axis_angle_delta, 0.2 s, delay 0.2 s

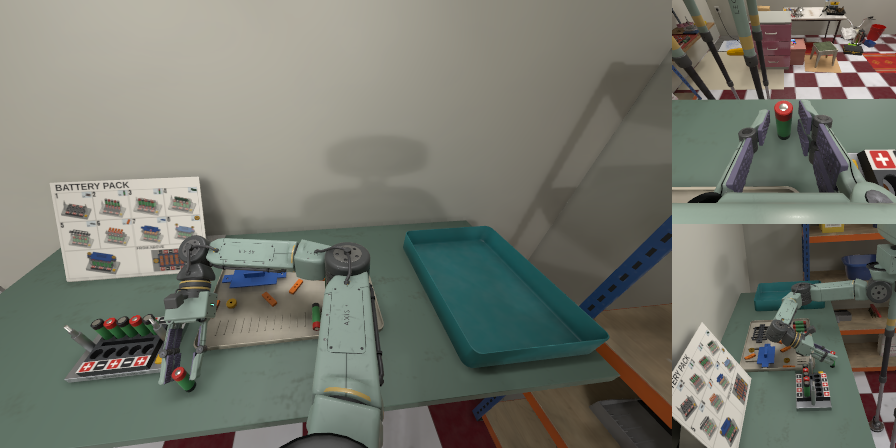R 483 269 54, -86 1 -51, 2 100 -1, 36. Base. Camera 243 -11 560, 81 -10 -58, -12 -99 0

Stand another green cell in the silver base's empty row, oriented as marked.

position: -0.5 0.0 0.7; rotation: -0.02 -1.00 0.00 23.6
